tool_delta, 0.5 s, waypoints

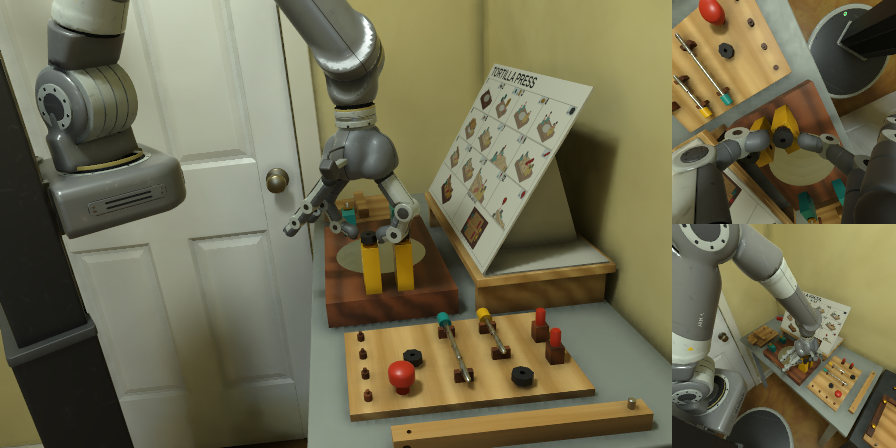R 14 319 747, 0 100 0, -85 0 52, 32, tips 0 -29 158, 30 125 157, 0 26 160, -30 125 157. Base. Camera 461, -4 36 93, 99 11 0

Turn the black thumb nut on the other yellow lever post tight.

R499500502500500502488t500502500i500500500m500491500r500500500 B500500500
